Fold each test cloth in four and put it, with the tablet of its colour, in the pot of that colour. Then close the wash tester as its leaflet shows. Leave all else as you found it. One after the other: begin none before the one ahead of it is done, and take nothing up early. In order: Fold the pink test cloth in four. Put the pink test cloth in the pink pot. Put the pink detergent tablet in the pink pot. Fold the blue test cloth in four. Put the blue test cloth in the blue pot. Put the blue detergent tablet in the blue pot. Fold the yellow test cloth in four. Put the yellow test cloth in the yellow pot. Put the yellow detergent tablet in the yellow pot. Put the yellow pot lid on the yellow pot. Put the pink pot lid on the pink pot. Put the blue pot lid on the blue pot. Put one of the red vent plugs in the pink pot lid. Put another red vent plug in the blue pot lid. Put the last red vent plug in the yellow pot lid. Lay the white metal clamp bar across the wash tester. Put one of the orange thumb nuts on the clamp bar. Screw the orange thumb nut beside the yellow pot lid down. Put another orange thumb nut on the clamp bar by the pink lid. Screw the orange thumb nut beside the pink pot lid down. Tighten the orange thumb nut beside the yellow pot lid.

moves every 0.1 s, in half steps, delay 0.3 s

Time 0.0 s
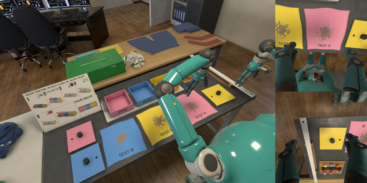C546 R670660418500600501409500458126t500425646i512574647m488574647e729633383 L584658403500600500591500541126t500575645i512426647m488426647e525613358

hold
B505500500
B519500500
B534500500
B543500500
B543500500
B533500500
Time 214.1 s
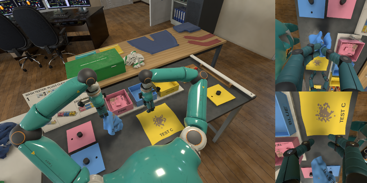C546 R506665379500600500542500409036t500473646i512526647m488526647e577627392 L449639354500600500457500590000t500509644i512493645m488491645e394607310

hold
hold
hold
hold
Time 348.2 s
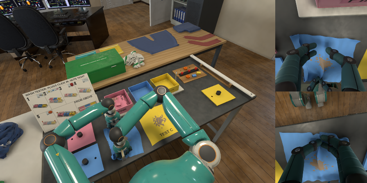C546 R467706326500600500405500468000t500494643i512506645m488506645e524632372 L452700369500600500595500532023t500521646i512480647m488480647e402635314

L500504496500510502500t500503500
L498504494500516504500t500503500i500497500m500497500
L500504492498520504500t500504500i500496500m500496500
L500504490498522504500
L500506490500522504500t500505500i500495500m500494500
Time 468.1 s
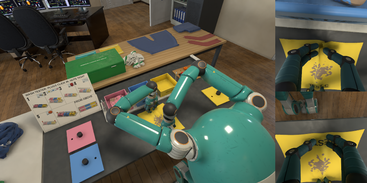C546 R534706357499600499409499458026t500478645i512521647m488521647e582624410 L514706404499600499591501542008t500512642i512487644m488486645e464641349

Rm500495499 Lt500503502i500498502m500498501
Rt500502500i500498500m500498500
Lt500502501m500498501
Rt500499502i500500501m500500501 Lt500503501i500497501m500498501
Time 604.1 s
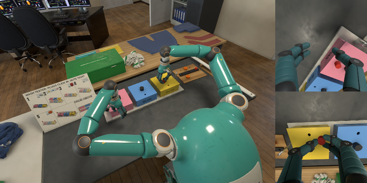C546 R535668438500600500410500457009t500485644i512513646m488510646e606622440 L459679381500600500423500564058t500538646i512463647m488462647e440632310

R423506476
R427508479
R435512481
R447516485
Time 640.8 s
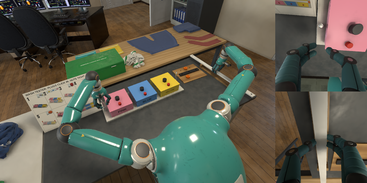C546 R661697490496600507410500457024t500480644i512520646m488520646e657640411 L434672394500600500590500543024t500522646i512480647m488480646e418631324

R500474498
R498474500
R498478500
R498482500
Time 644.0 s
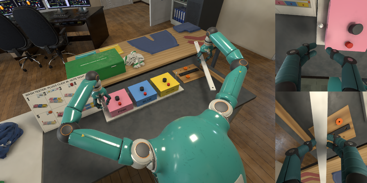C546 R622665490501600509401500514024t500480644i512520646m488520646e645633419 L434672394500600500590500543024t500522646i512480647m488480646e418631324

R456496490500520500500
R455496488500518500500
R455496488500518502500
R455496488500516502500
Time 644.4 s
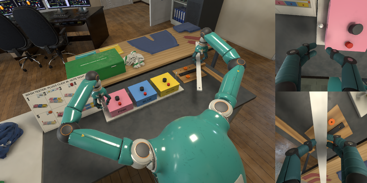C546 R613665488503600508404500530024t500480644i512520646m488520646e643633421 L434672394500600500590500543024t500522646i512480647m488480646e418631324

R453496486500516500500
R451496484500516500500e484492507
R451496484500514500500e484488505
R451496484500514500500e482492507
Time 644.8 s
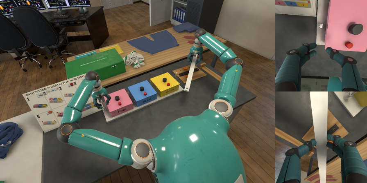C546 R603665486504600508409500542024t500480644i512520646m488520646e640633423 L434671394500600500590500543024t500522646i512480647m488480646e418631324

R449496484500516500500
R449496482500516500500
R449496482500516502500
R449498482498516502500
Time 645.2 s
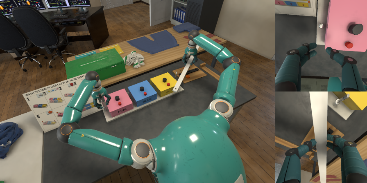C546 R592665482505600508415500552024t500480644i512520646m488520646e636632425 L434672394500600500590500543024t500522646i512480647m488480646e418631324

R447498479498514500500
R447496479500514500500
R449496480500516500500
R449496480500516500500
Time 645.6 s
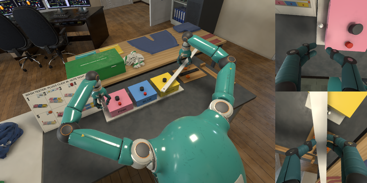C546 R580665478505600506421500562024t500480644i512520646m488520646e630631427 L434672394500600500590500543024t500522646i512480647m488480646e418630324

R449496480500516500500
R447496479500514500500
R447496479500514500500e466488506
R449496480500516500500
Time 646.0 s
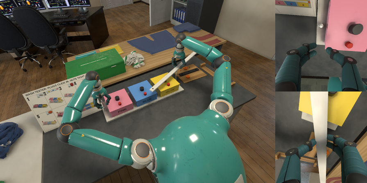C546 R569665474506600506429500571024t500480644i512520646m488520646e624631430 L434672394500600500590500543024t500522646i512480647m488480646e418630324

R451496480500514502500
R451498480500512502500e468492504
R451498480500508500500e468480498
R451496478500506500500e464482500
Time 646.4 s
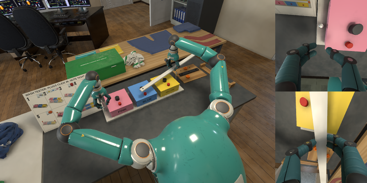C546 R558664469507600505438500578024t500480644i512520646m488520646e616629431 L434672394500600500590500543024t500522646i512480647m488480646e418630324

R451496478500506500500e464492502
R451498480500506500500e464496502
R451498480500506500500e462492500
R451496478500506502500e462498502
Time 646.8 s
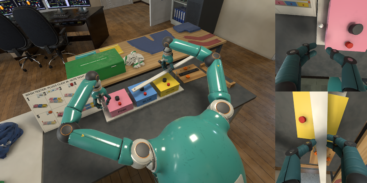C546 R547665465507600505442500582024t500480644i512520646m488520646e608627432 L434672394500600500590500543024t500522646i512480647m488480646e418631324

R451496478500506502500e462496500
R451498480500508500500
R451498478500508500500
R451496478502506500500
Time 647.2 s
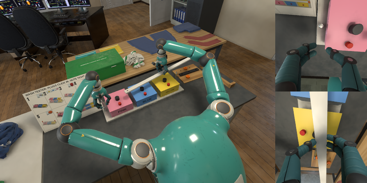C546 R536665460507600504446500584024t500480644i512520646m488520646e600626432 L434672394500600500590500543024t500522646i512480647m488480646e418630324

R451496478502506500500
R453498478500506500500
R453498478500506500500
R451498478500506500500
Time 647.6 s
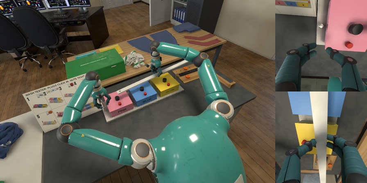C546 R526665455508600505451500587024t500480644i512520646m488520646e590625431 L434672394500600500590500543024t500522646i512480647m488480646e418630324

R451498476
R453498476500502502500e459494488
R453498478e459494486
R453498478e455494484
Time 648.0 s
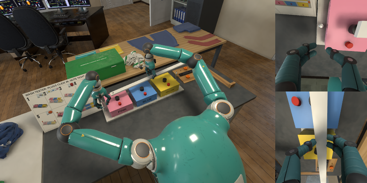C546 R515665450508600504454500589024t500480644i512520646m488520646e580626430 L434672394500600500590500543024t500522646i512480647m488480646e418630324

R451498476
R453498476
R457498480
R463498482
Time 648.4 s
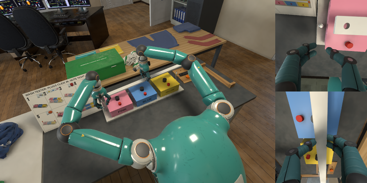C546 R505665445508600504455500589024t500480644i512520646m488520646e571625426 L434672394500600500590500543024t500522646i512480647m488480646e418631324

R475498487
R486498491
R494496498
hold
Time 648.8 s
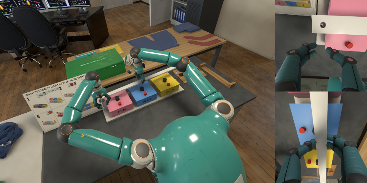C546 R497666442508600504455500589024t500480644i512520646m488520646e563625423 L434672394500600500590500543024t500522646i512480647m488480646e418631324

hold
hold
hold
hold
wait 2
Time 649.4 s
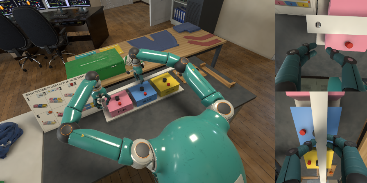C546 R496666441507600504455500589024t500480644i512520646m488520646e562625422 L434672394500600500590500543024t500522646i512480647m488480646e418631324

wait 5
R502498498500500498500
R504500498
R504500498
R506500500502500498500
R506498500
R504498498
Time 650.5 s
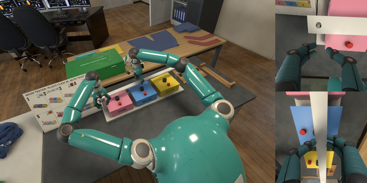C546 R496666441508600504455500589024t500480644i512520646m488520646e562626423 L434672394500600500590500543024t500522646i512480647m488480646e418631324

hold
hold
hold
hold
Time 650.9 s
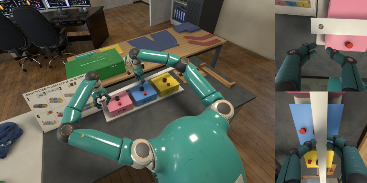C546 R497667441509599505455500589024t500480644i512520646m488520646e563626423 L434672394500600500590500543024t500522646i512480647m488480646e418631324

hold
hold
R502498500
R502500502
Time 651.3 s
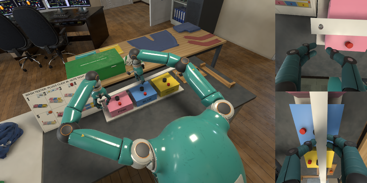C546 R497667441509599505455500589024t500480644i512520646m488520646e563626423 L434672394500600500590500543024t500522646i512480647m488480646e418631324

hold
R500500500
R500502498
R500504500
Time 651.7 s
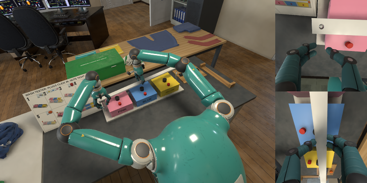C546 R497667442509599505455500589024t500480644i512520646m488520646e563626423 L434672394500600500590500543024t500522646i512480647m488480646e418631324

R500504500
R500504498
R500504498
R500502500
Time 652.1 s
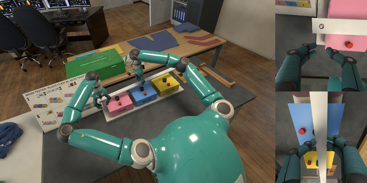C546 R497669442509599505455500589024t500480644i512520646m488520646e564627424 L434672394500600500590500543024t500522646i512480647m488480646e418631324

R500502500
R500502500
hold
hold
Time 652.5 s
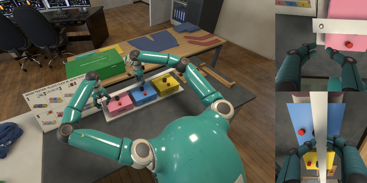C546 R497670442509599505455500589024t500480644i512520646m488520646e564627424 L434672394500600500590500543024t500522646i512480647m488480646e418631324

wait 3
R500496498
hold
R502496496500502500500
R502496494
R502496492500502500500
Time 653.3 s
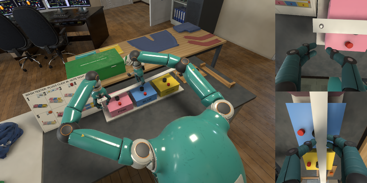C546 R497670441509599505455500589024t500480644i512520646m488520646e564627424 L434672394500600500590500543024t500522646i512480647m488480646e418631324

R502498492500502500500
R504498492500502500500
R504496492500504500500
R502496492
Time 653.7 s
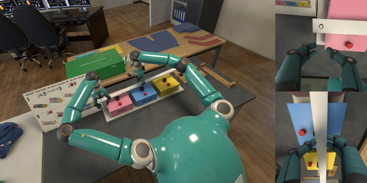C546 R498670440510599505456500590024t500480644i512520646m488520646e565627425 L434672394500600500590500543024t500522646i512480647m488480646e418631324

R502496494500502500500
R502496496
hold
hold
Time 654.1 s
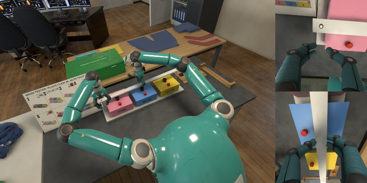C546 R498670439510599505458500591024t500480644i512520646m488520646e566627425 L434672394500600500590500543024t500522646i512480647m488480646e418631324

hold
hold
hold
Rt500528487i500475490
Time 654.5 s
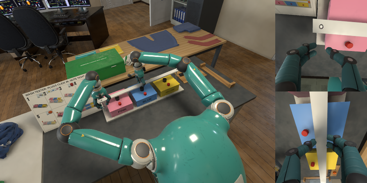C546 R499670438510599504458500591024t500480644i512520646m488520646e566627425 L434672394500600500590500543024t500522646i512480647m488480646e418631324

hold
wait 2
R500498498
hold
R500500500500500502500
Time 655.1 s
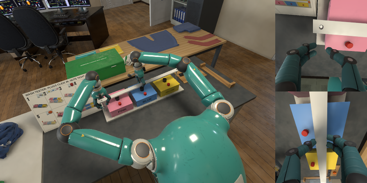C546 R499670438510599504458500591024t500479645i512520646m488520646e566627425 L434672394500600500590500543024t500522646i512480647m488480646e418631324

R500500500
R500500500498500502500
R500500500
R500500500
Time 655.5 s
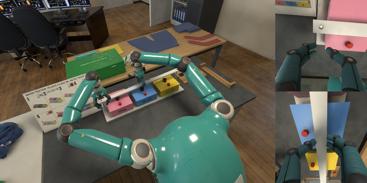C546 R499671438509599504458500591024t500479645i512520646m488520646e566627425 L434672394500600500590500543024t500522646i512480647m488480646e418631324

R500500498500500502500
R500500498
R500500500500500502500
R500500500
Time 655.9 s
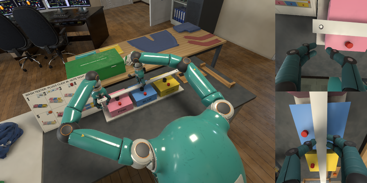C546 R499672438508600503458500591024t500479645i512520646m488520646e567628426 L434672394500600500590500543024t500522646i512480647m488480646e418631324

R500500500
R500500500500500502500
hold
R502498500
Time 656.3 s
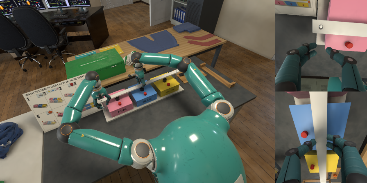C546 R499672438507600503458500591024t500479645i512520646m488520646e567628426 L434672394500600500590500543024t500522646i512480647m488480646e418631324

hold
hold
hold
hold
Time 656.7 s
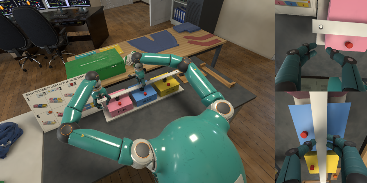C546 R499673439506600503458500591024t500479645i512520646m488520646e568629427 L434672394500600500590500543024t500522646i512480647m488480646e418631324

hold
R500498498
R500500498
Re500494498
R500500500
hold
R500500500
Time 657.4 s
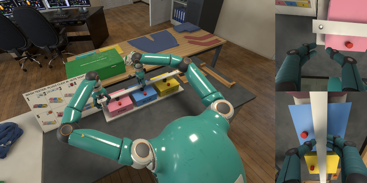C546 R499673438507600503458500591024t500479645i512520646m488520646e568628427 L434672394500600500590500543024t500522646i512480647m488480646e418631324

hold
hold
hold
hold
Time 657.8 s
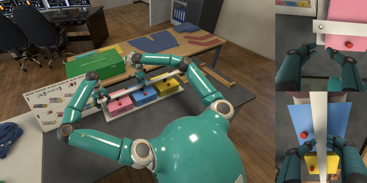C546 R499674439506600503458500591024t500479645i512520646m488520646e568628427 L434672394500600500590500543024t500522646i512480647m488480646e418631324

hold
R500498498
R500500500
R500502500498500500500
R502504500
R500504498
R500504500
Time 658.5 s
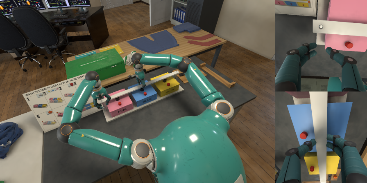C546 R499675439506600503458500591024t500479645i512520646m488520646e568629427 L434672394500600500590500543024t500522646i512480647m488480646e418631324

R500504498
R500502500
R500500500
R500502498
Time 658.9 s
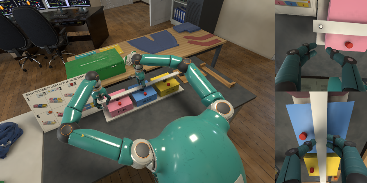C546 R499676438506600502458500591024t500479645i512520646m488520646e568630427 L434672394500600500590500543024t500522646i512480647m488480646e418631324

R500502498
R500500500
hold
hold
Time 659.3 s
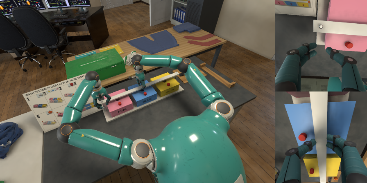C546 R499677438506600503458500591024t500479645i512520646m488520646e568630427 L434672394500600500590500543024t500522646i512480647m488480646e418631324

hold
R500502500t500515494i500487495m500488496
R500500500t500501500i500499500m500499500
Rt500499500i500501500m500501500
R500500500500500500500t500498500i500503500m500503500
Rt500497500i500504500m500504500
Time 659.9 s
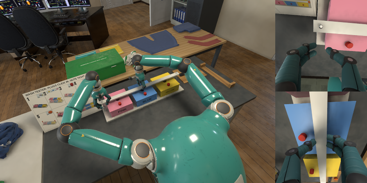C546 R499677438506600503458500591025t500478645i512521646m488520646e568630427 L434671394500600500590500543024t500522646i512480647m488480646e418631324

Rt500493500i500508500m500508500
Rt500493500
hold
R502492500t500498500 L500498496
R502480500500498500500 L502496492500498500500i500499499m500499500
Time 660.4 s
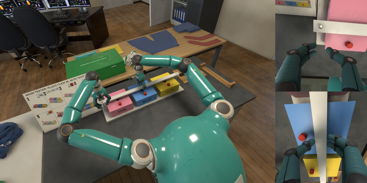C546 R499677438506600503458500591038t500472645i512527647m488527647e568630427 L434672394500600500590500543024t500522646i512480647m488480646e418631324

R502464500502494498500 L509494486500496500500
R504454500502490496500 L513492481500496500500t500501500i500498500m500498500
R510464504500482498500 L515488475500494500500
R516480507498474500500 L515488473500494500500t500502500i500498500m500498500
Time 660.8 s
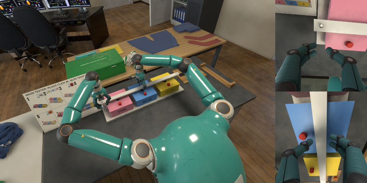C546 R499674439506600503457500590044t500469645i512530647m488530647e568628427 L435671393500600500590500544025t500522646i512480647m488480646e418630322

R522492509498470502500e526490507 L517490471500494500500
R526494509498470502500e532494510 L519492471500494500500m500498500
R531492512498472502500 L519494469500494500500t500501500i500499500m500499500
R535494514498472502500 L519496469498494500500t500502500i500498500m500499500
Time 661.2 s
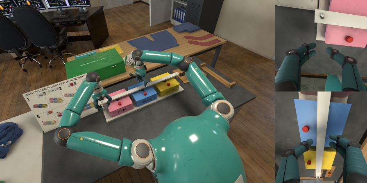C546 R502668439507600504444501583044t500469645i512530647m488530647e571626427 L438669388500600500588500547028t500523646i512478647m488478646e418630318

R537494516496470502500 L517498471t500501500m500499500
R541496518496470502500 L519500471500496498500t500502500i500498500m500498500
R545496518498470502500 L519500471t500501500
R545496518498470502500 L519500471500496500500t500502500i500499500m500498500
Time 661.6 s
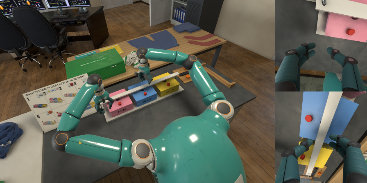C546 R508666442504600504427500568044t500469645i512530647m488530647e579626430 L442668381499600500586501551031t500525646i512476646m488477646e417629313

R545496518498472500500 L519502471t500501500i500499500
R547498520498472500500 L519502471498496500500t500501500i500499500
R547498520496470502500e548500504 L519502469t500501500i500499500m500499500
R547500520496470502500 L521502469500496500500t500502500i500498500m500499500
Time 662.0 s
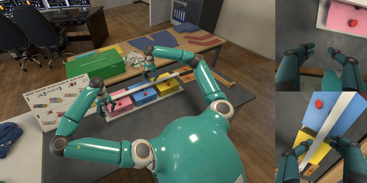C546 R518666446502600503413500550044t500469645i512530647m488530647e589628432 L446668374500600500584500554034t500526646i512475647m488475646e417629308

R545498520498472502500 L521504471m500499500
R543500520498472502500 L519506471500496498500m500498500
R541500520498470500500 L519506473i500499500
R539500520500470500500 L517506477500498500500m500499500
